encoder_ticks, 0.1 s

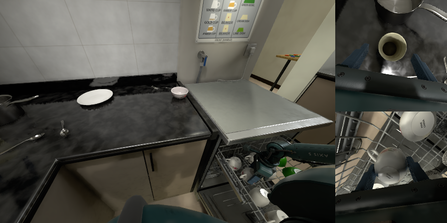R joints 34 92 -81 99 -86 44 139, 263 -492 627, -1 14 -99, 68 -72 -11, 67. L joints 95 70 -71 60 78 -82 1, 542 614 998, 48 11 -87, 22 -97 0, 96. Torso joints 283. Base. Head -14 37. Camera 114 -21 1225, 78 -19 -60, -24 -97 0
2435,3092,1132,3176,1069,2543,3634,67,3127,2847,1239,2733,2941,1117,2061,96,283,0,0,2048,1889,2468

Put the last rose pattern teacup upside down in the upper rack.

2433,3085,1132,3171,1065,2539,3637,61,3127,2847,1240,2733,2941,1117,2061,96,283,0,0,2048,1890,2468
